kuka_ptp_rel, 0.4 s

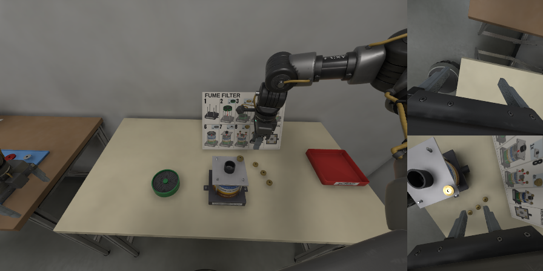R joints 112 42 -119 107 -72 12 85, 510 -325 1057, 0 0 -100, 92 -39 0, 38. L joints 109 57 -123 96 -72 8 21, 501 469 1012, 0 0 -100, 96 -28 0, 110. Torso joints 820. Base. Camera 130 -20 1520, 70 -17 -69, -24 -97 0

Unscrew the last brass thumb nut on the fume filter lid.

R: PTP_REL {A1 0.22, A2 -4.90, A3 0.60, A4 6.75, A5 2.66, A6 -1.54, A7 53.54}
L: PTP_REL {A1 -0.07, A2 0.00, A3 0.00, A4 0.06, A5 0.06, A6 -0.07, A7 0.07}
